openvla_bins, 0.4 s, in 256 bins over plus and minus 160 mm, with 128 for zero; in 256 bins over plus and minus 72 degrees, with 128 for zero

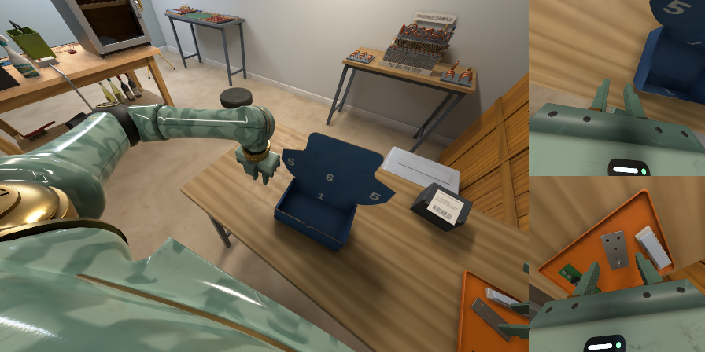R 589 338 416, 1 63 77, 85 -41 33, 63. L -12 7 546, 6 54 84, 87 39 -32, 26. Base. Camera 592, 0 -63 -78

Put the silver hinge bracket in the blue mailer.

127 138 144 128 128 128 147 128 128 128 128 128 128 61 128 128 128
